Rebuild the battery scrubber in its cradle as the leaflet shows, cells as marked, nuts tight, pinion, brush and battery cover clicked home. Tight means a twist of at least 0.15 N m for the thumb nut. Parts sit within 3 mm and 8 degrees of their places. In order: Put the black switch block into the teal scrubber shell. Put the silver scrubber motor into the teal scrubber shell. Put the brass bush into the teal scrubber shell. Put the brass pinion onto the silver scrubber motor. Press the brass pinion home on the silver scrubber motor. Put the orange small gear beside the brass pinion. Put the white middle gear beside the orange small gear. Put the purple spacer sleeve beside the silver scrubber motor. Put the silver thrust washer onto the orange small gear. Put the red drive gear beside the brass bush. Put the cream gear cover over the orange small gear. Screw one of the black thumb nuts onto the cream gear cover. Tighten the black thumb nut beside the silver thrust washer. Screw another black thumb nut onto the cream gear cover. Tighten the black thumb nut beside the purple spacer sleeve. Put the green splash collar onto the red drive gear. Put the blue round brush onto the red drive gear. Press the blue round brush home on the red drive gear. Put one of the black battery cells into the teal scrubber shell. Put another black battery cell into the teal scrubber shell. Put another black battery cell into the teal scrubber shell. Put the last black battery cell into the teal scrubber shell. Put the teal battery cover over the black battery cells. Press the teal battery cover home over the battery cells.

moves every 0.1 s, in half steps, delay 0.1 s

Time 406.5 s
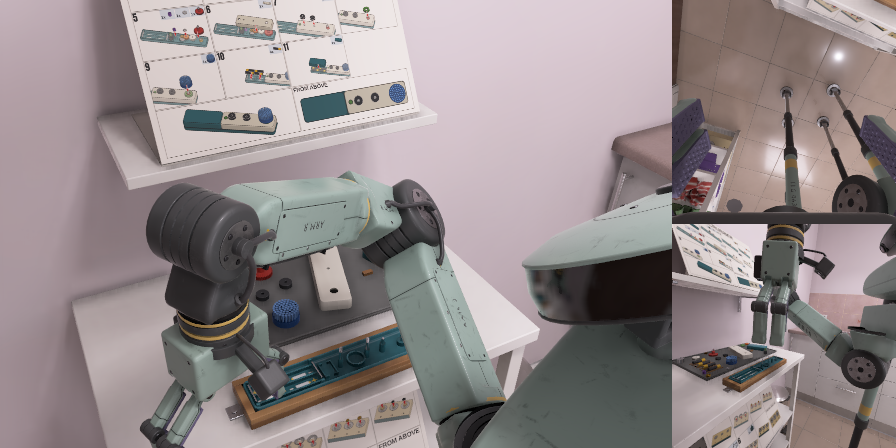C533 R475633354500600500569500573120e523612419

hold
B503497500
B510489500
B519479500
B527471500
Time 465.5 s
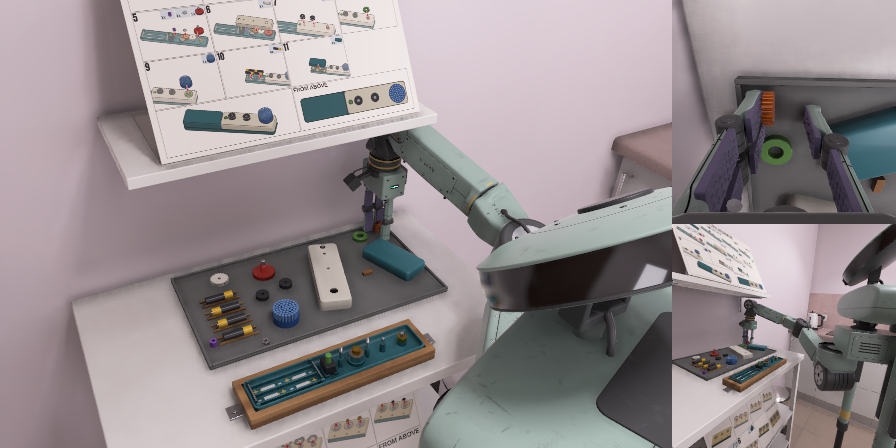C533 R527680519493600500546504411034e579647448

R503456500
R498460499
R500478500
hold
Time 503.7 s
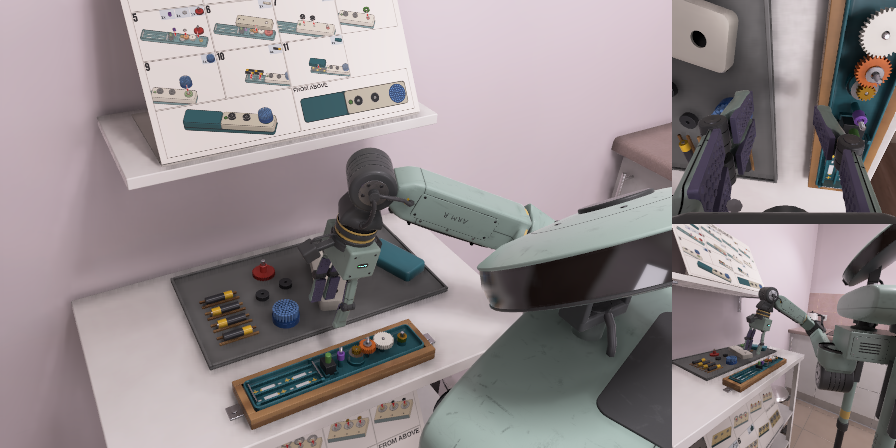C533 R500667445475597506543517411051e597646438

R422508615521500542500
R422506615520500538500
R424506612518502531500
R428502602514502520500
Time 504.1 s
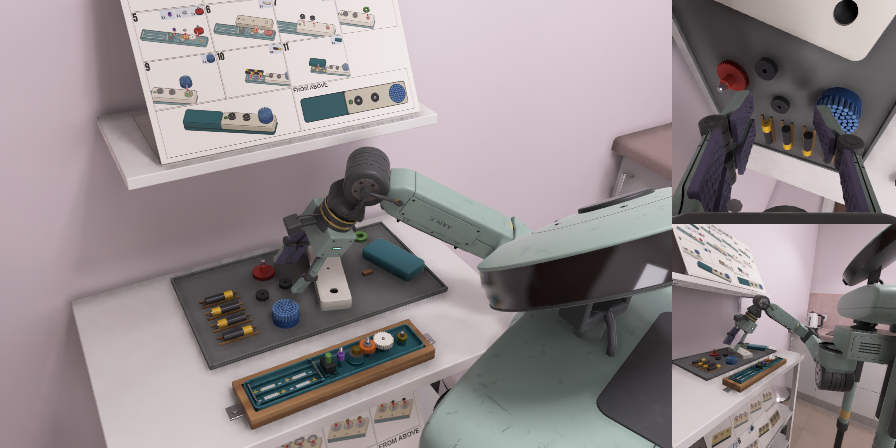C533 R484668469450585518535539415051e593658444

R434498591
R453496563504502501500
R477498533
hold
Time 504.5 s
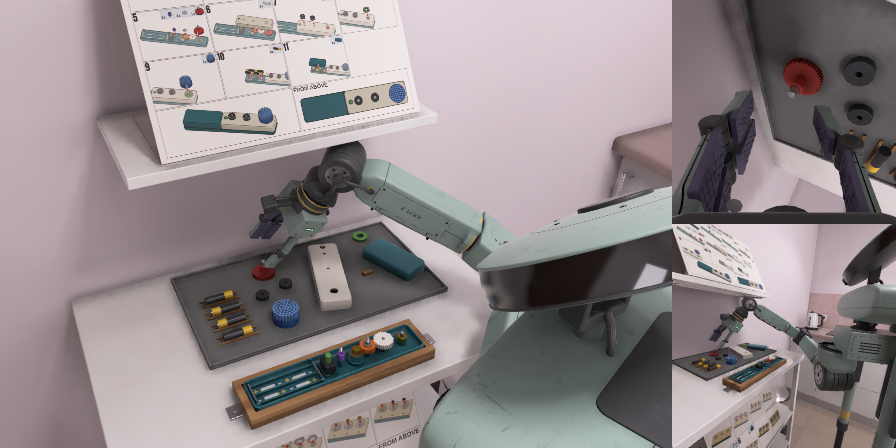C533 R472668484446581522532544416051e583660450

hold
hold
R499526502492500482500
R496550502483500461500
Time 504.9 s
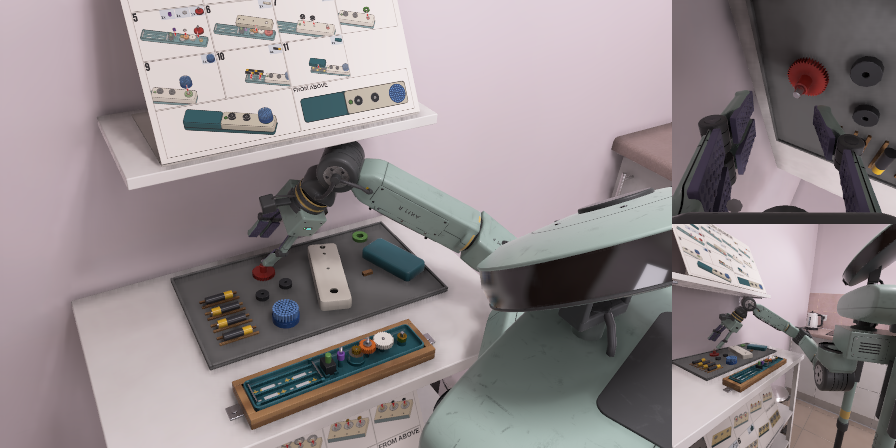C533 R472668485446581522532544416051e583660450

R490556502476500445500
R490542505474500438500
R492530503476500439500
R492524503481500449500
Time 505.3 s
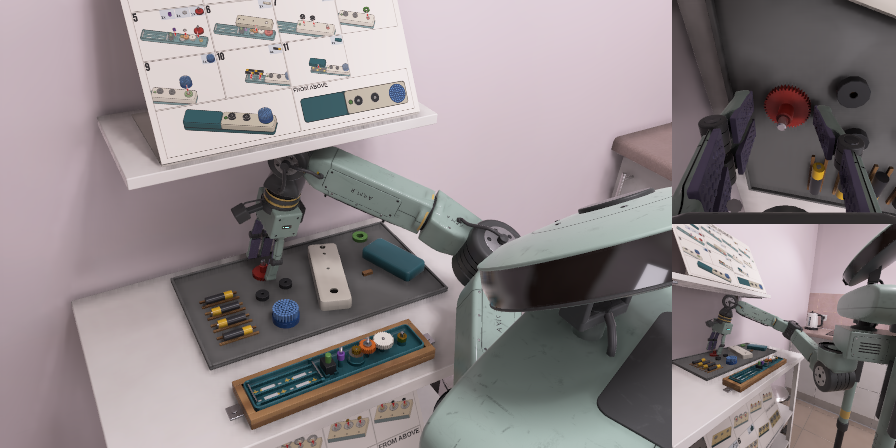C533 R470678486482598507544514411051e565650453

R496514502489500470500
hold
hold
R500500500500500500483
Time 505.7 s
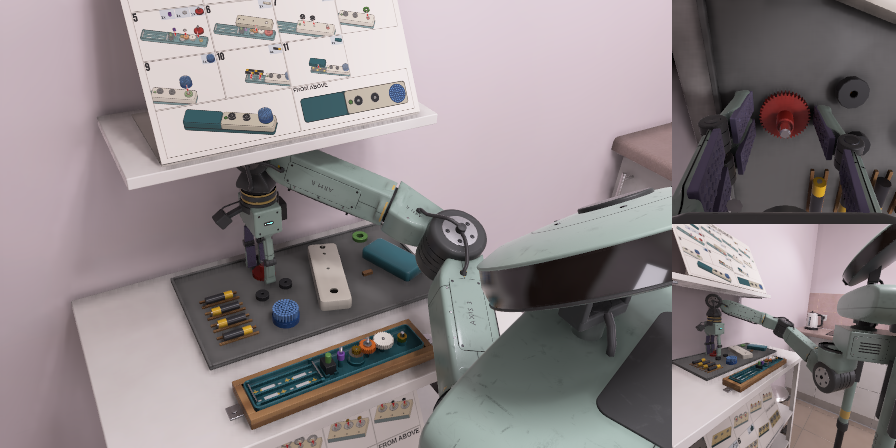C533 R470680486500600500546500411051e550646453

hold
hold
hold
hold
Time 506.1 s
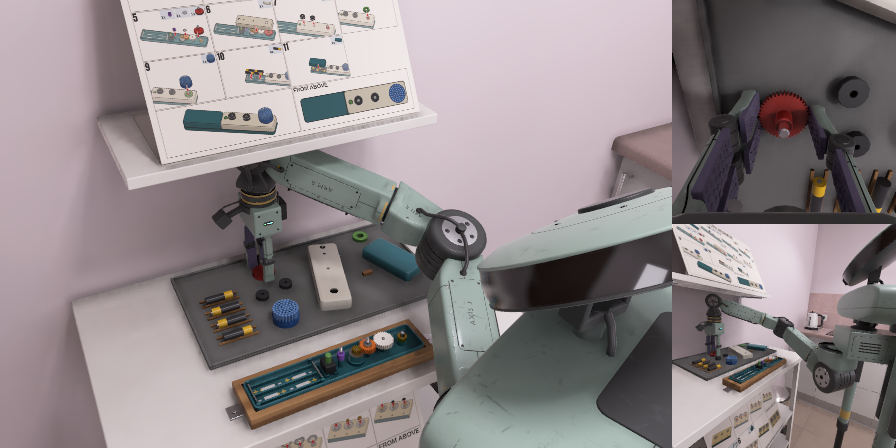C533 R470681486500600500546500411039e549646453

hold
hold
R500500500500500500494
R500500500502500504500
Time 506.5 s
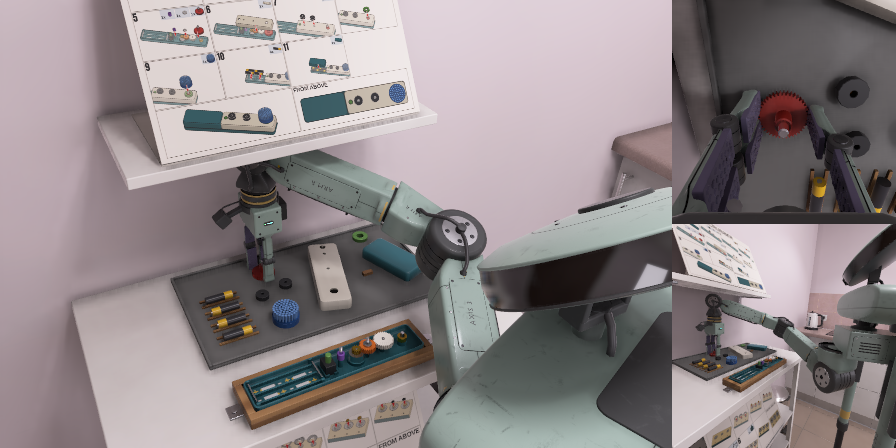C533 R470681486500600500546500411039e550646453

R504492498500500527500
R508482499502500552500
R513470501502500568500
R514464496502500571500
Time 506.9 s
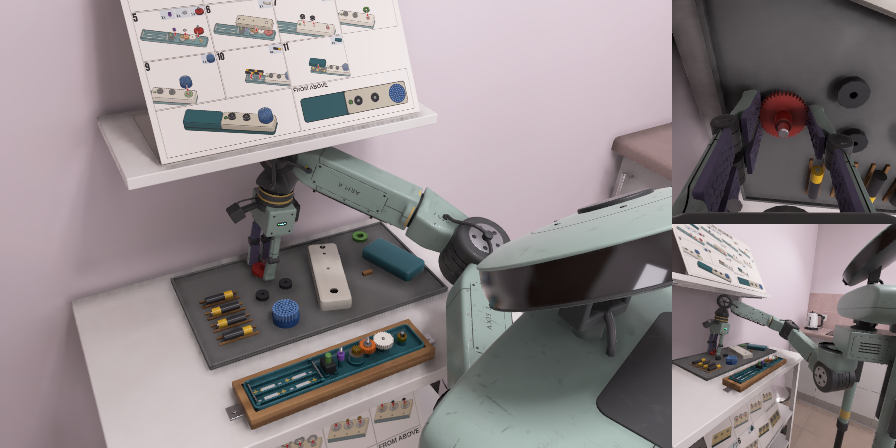C533 R471678486477597501544512411039e560649454

R526468483502500555500
R543476466502502534500
R560484449502500513500
R572490438501500498500
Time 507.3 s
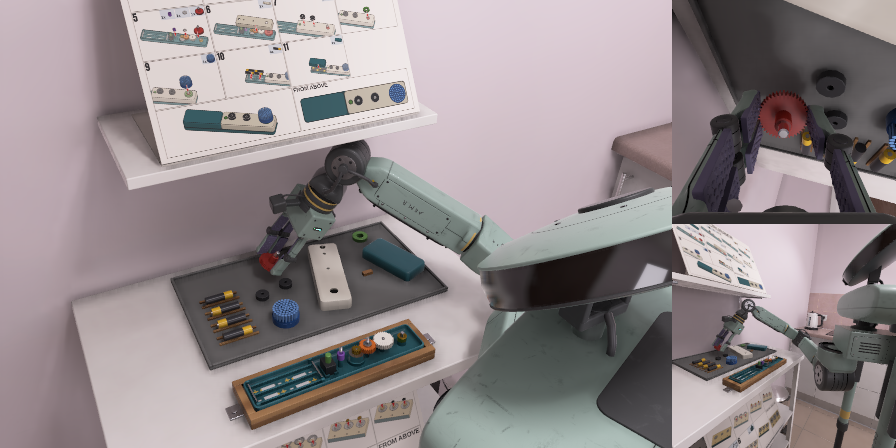C533 R477672481446584504537528411039e583663450

R584492430501500487500
R590492424500500479500
R596490419499500470500
R601490418497498463500
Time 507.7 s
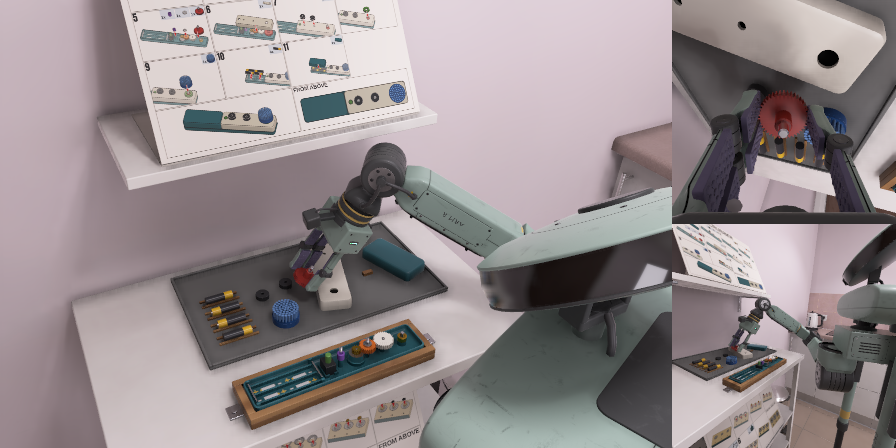C533 R495670466454588505539526411039e597662442

R601488418494498461500e542428446
R599488419493500459500e541420438
R598490421493500459500e536432441
R591492428493500462500e530436438
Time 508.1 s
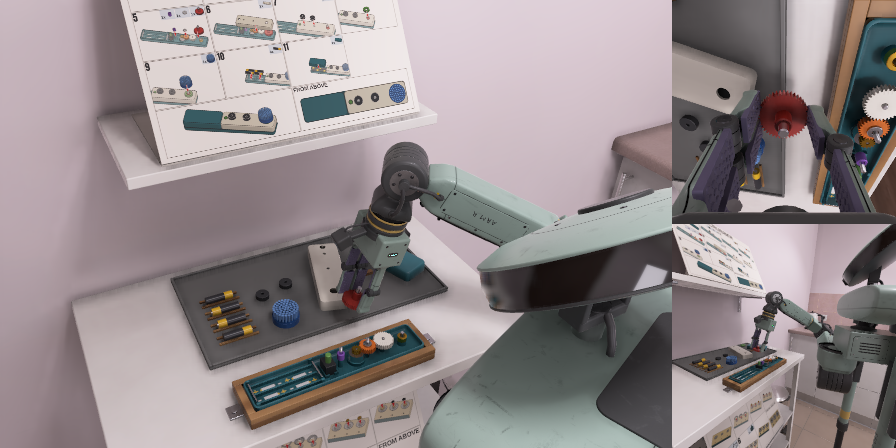C533 R516668450479598504544513411039e607649431

R579496439493500468500e529438433
R566500449494500473500e522454445
R538510469496500483500
R515516489
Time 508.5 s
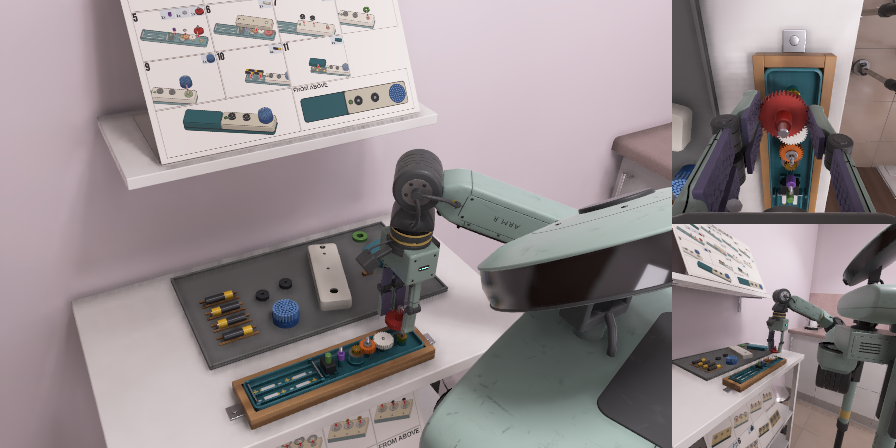C533 R531668438498600501545501411039e614639419

R503512500
hold
hold
R500506500
R500510500
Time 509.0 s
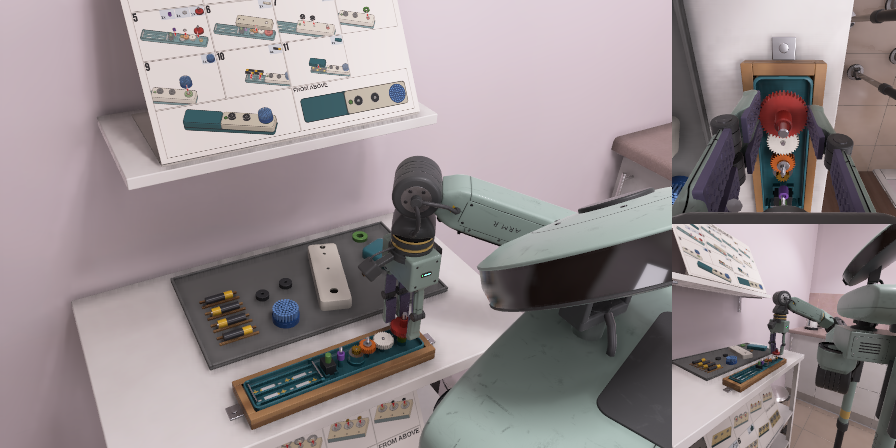C533 R531670437500600500545500411039e614639418

R500514500
R499512502
R499510502
R500508500
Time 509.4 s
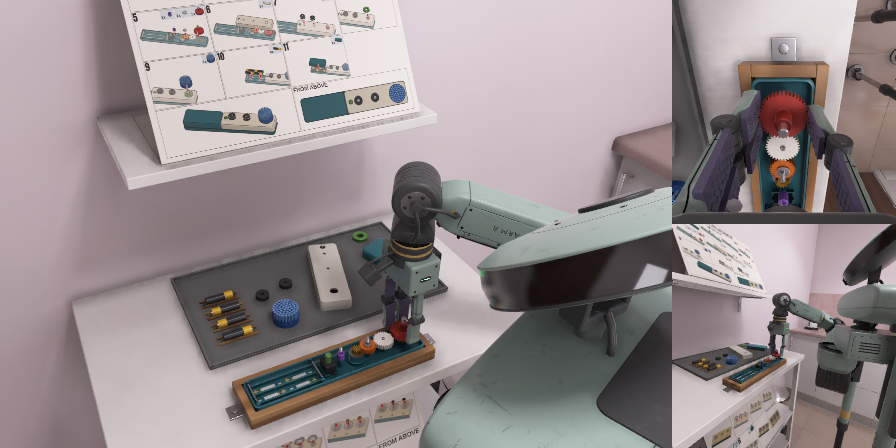C533 R531672437500600500545500411039e615640418

R500508500
R500506500
R500504500
hold
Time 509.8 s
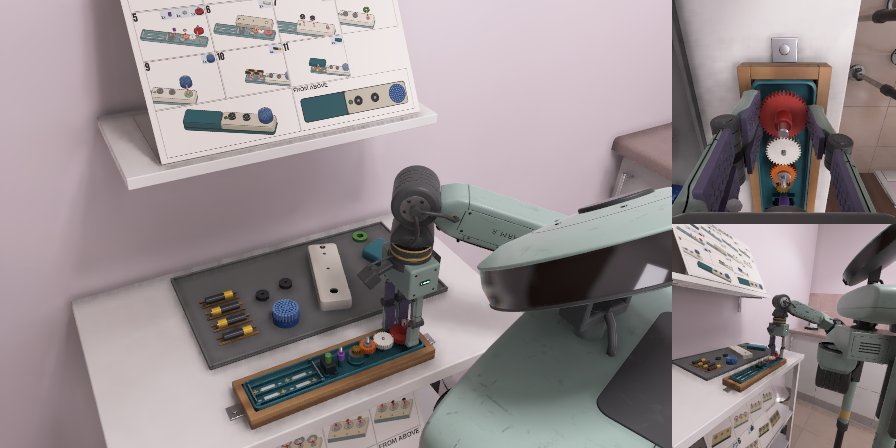C533 R531674438500600500545500411039e615641418

hold
R500502500500500500529
hold
hold
hold
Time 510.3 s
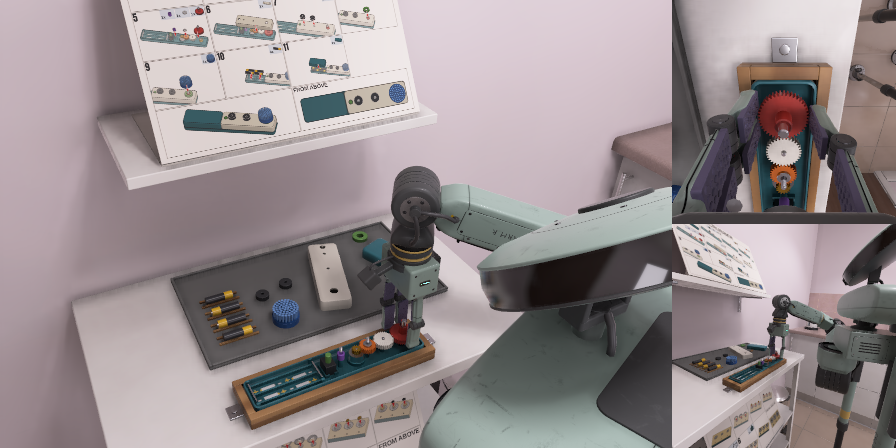C533 R531674438500600500545500411046e615641418

hold
hold
hold
hold
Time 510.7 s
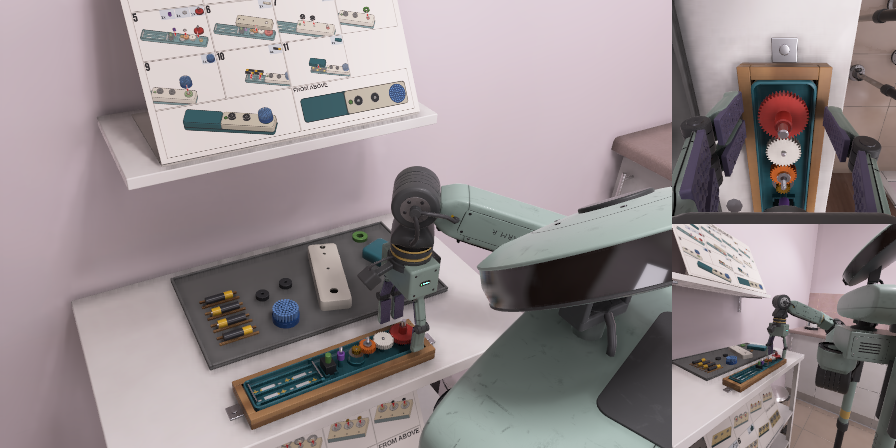C533 R531674438500600500545500411068e615641418

R500494500
R500482500
R491476508502516501500
R473478519505542504500e481474507
R458484533508568507500e471482525
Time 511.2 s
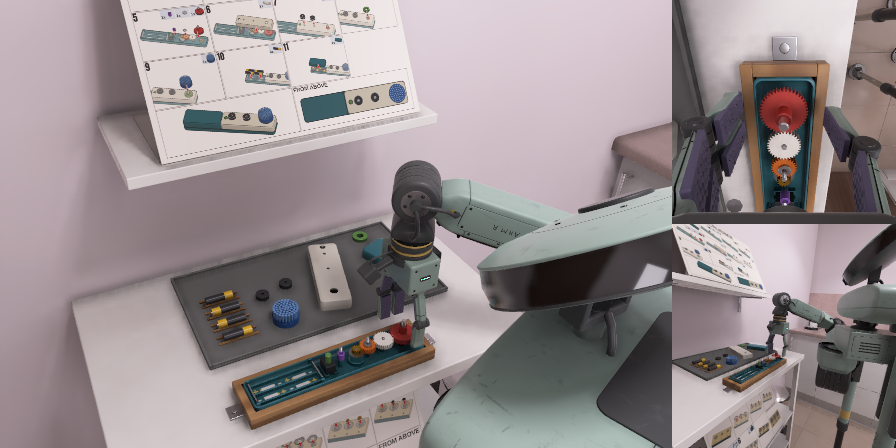C533 R531671438500600500542500409068e614639418

R451490547509584508500e464494538
R446496559511594512500e462498541
R445500566512596516500e465504541
R448502569514596520500e466506536
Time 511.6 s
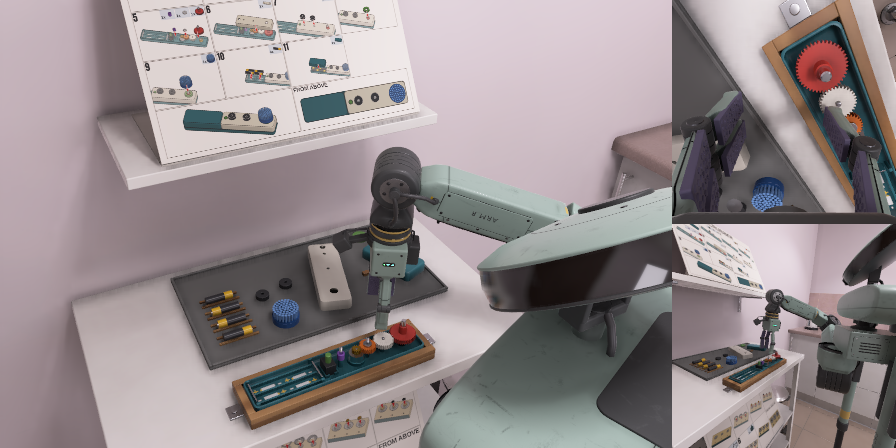C533 R521669447496600507486507401068e607636424

R448506572514596523500e470508532
R450508573513596527500e472504526
R453508573511592530500e475512529
R459506565511584530500e480506520
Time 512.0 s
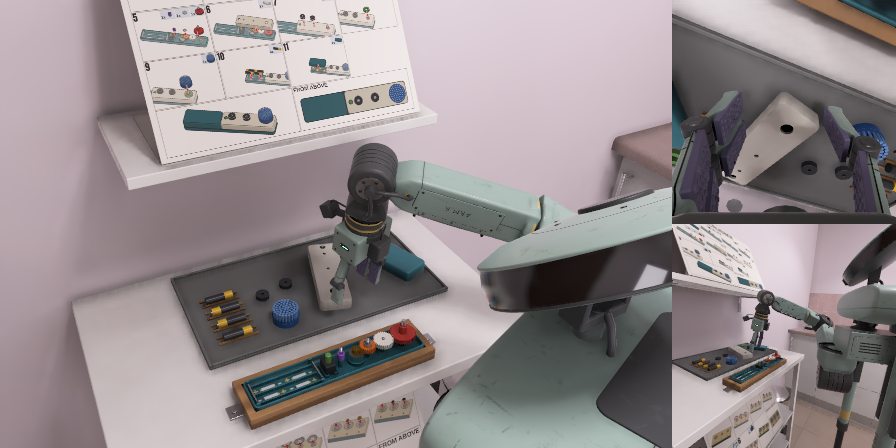C533 R510670462491597521426507433068e600637431

R467506556509576529500e485500511
R479504537506552521500e493494502
R490502518502526513500
hold
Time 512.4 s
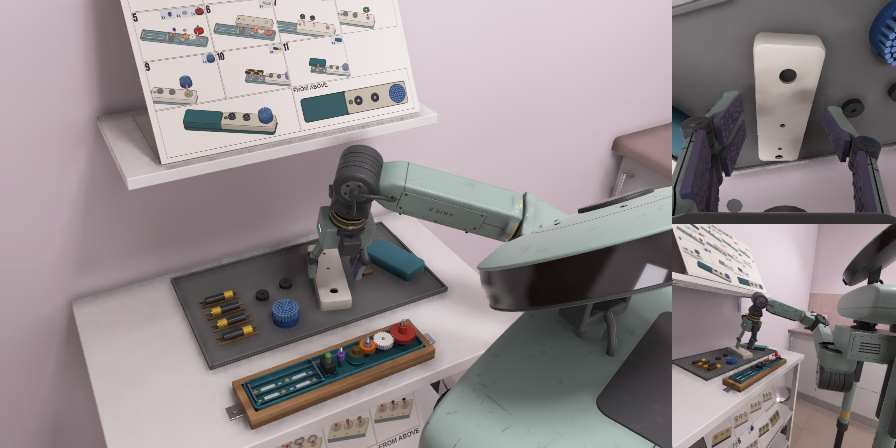C533 R503671473486594531402493479068e596637434

hold
hold
R499506502
R499514502498498499500
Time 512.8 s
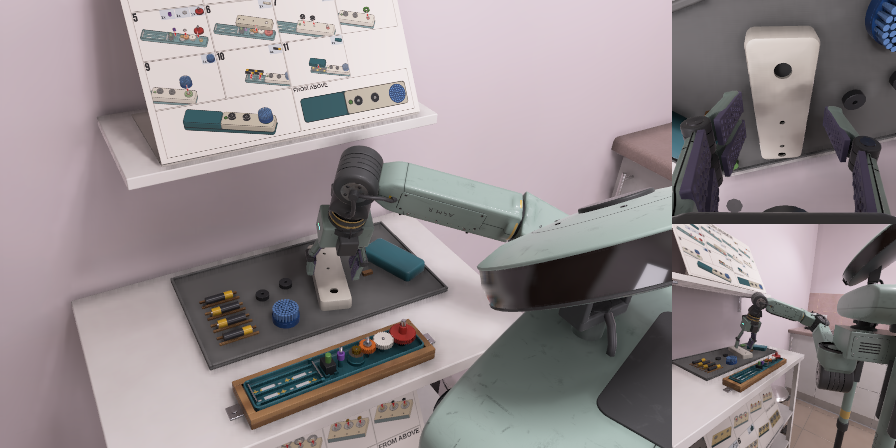C533 R503671473486594532402491482068e597637434

R499530502491498495500
R497542503479500490500
R496538507460500482500
R496520510446500477500
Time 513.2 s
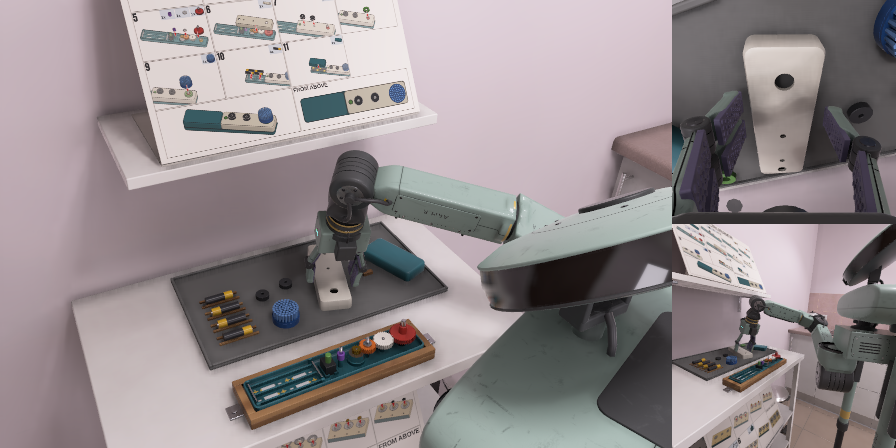C533 R502676474489596526402493482068e595639436

R498506506459500483500
hold
R501498498
hold
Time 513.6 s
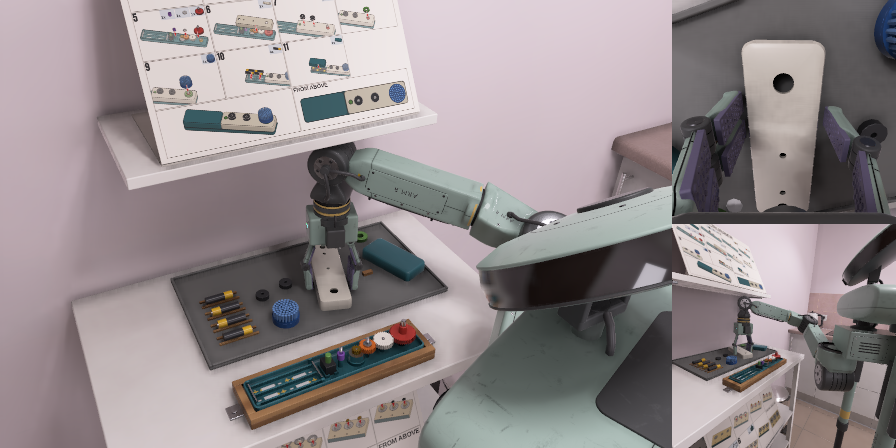C533 R502679475500600499401500483068e584639443

R500500500501500498484
R500500500
R500500500500500500500
hold
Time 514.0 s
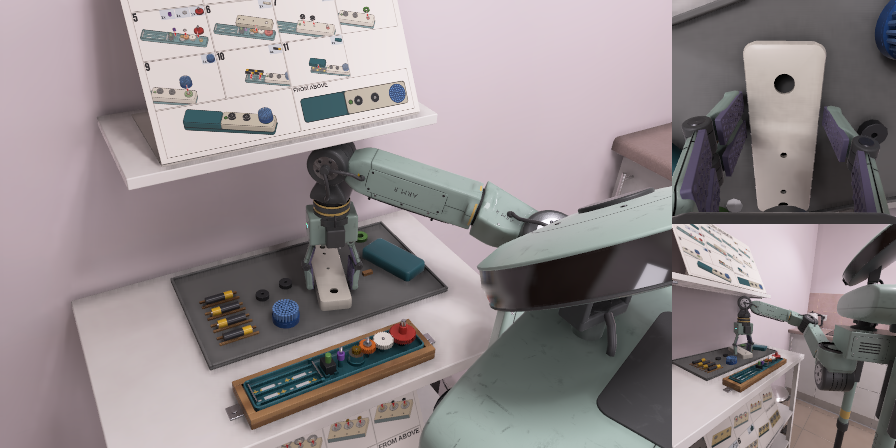C533 R502679475501600500401501483064e583638443

hold
hold
R500500500500500500492
hold
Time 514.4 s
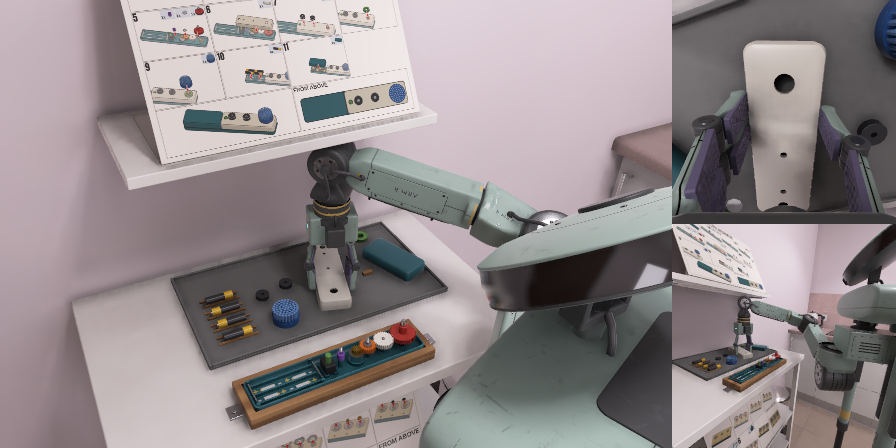C533 R502679475500600500401500483057e584639443

R500500500500500506500
R504494501501500530500
R508484499502500555500
R510476501502500555500
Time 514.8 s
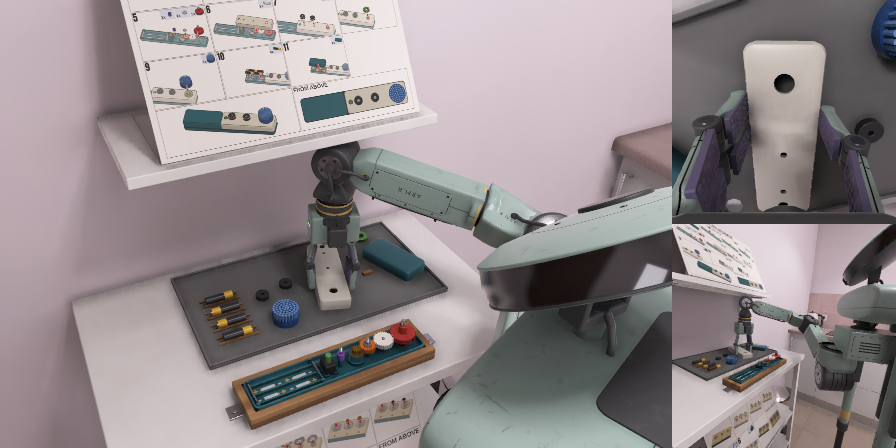C533 R502678475493600500402493483057e587641442

R508474497503496539500
R516474482509474526500
R527476465520448520500
R536472449528428508500
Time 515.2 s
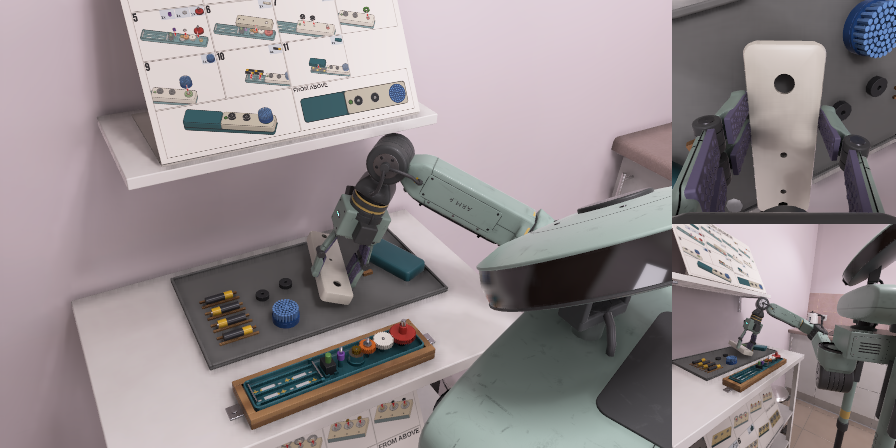C533 R504673474463593501410464476057e602653437

R537468439529416494500
R536462434528408480500e502464489
R538462432526402470500e497418476
R536462428525398466500e492400469
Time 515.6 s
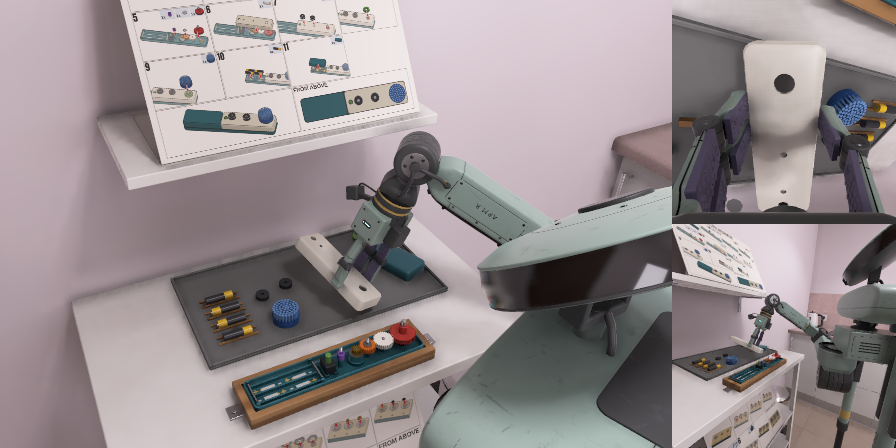C533 R512667462464593498439475424057e606656434

R534468424519400466500e486422477
R534476421516404469500e490440478
R533484420512410474500e496464483
R527494426510424479500e504470477
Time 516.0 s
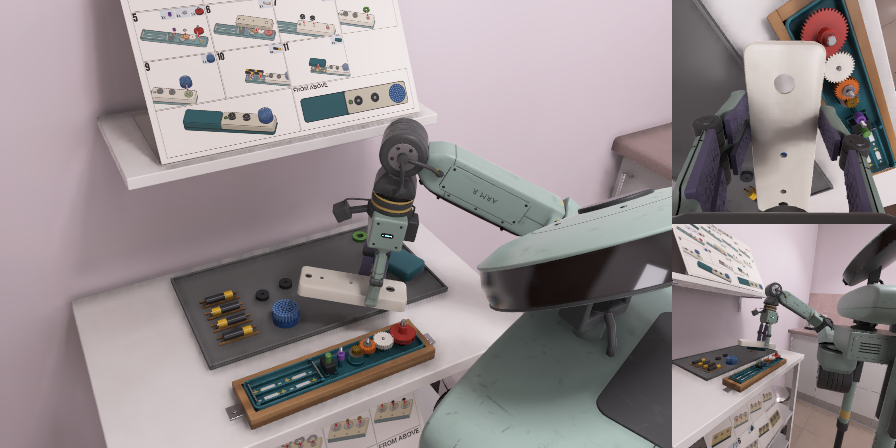C533 R519660446488599497502497400057e605640428

R523504437507436485500e506486484
R513512464502462491500e505498494
R505516485
R500514497
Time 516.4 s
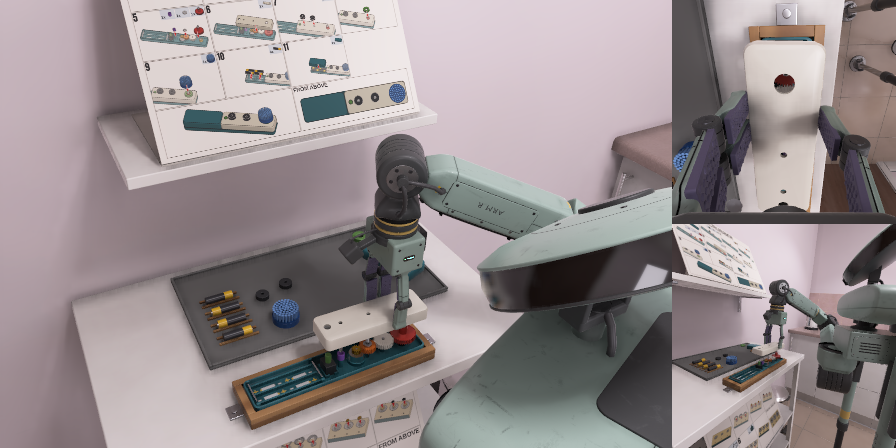C533 R524660434500600501545501411057e606636425

hold
R500500500
hold
R499502502
R502514501
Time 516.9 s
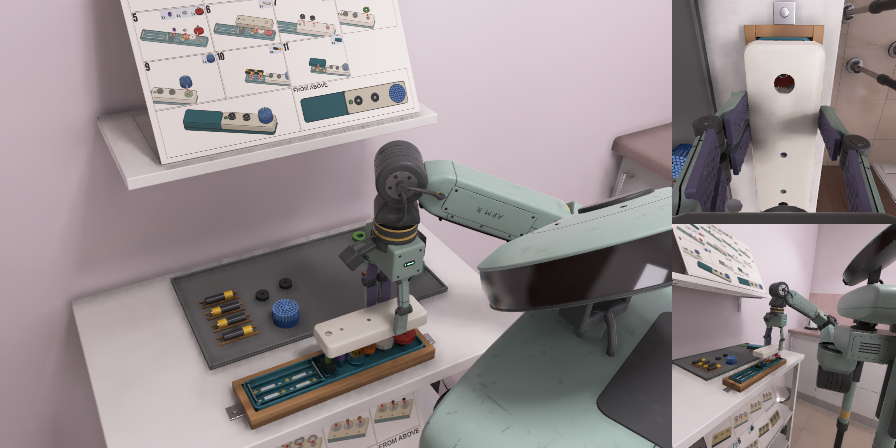C533 R524662434500600500545500411057e607637425

R502528501
R502528501
R500522500
R500516500
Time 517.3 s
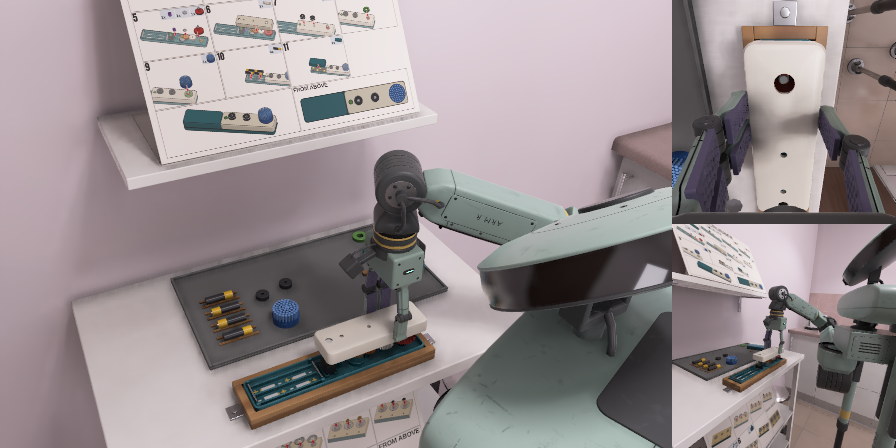C533 R524667434500600500545500411057e608640426

R499514502
R500512500
R500512500
R500512500
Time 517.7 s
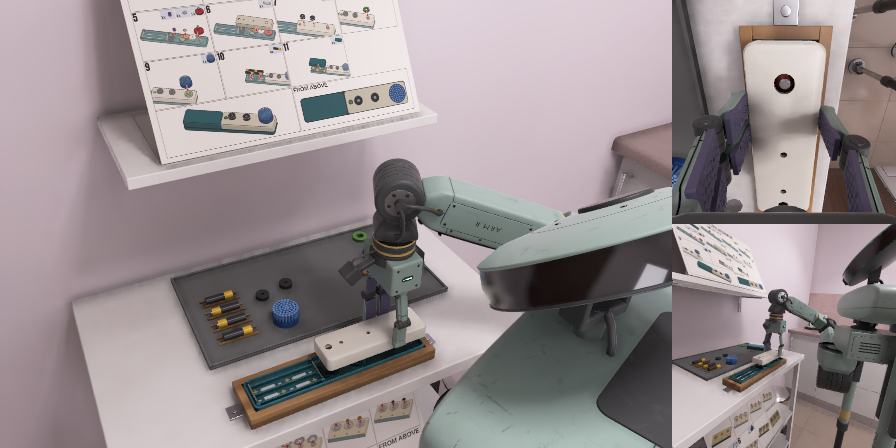C533 R524670434500600500545500411057e608641426

R500514500
R500514500e507498492
R500512500e507488485
R500510500e507482482
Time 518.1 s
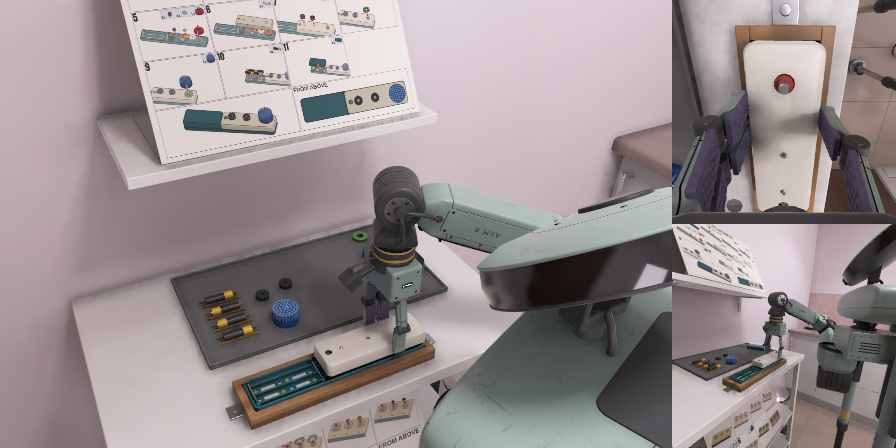C533 R524673434500600500545500411057e609642426

R500508500e506484484
Re504490490
hold
hold
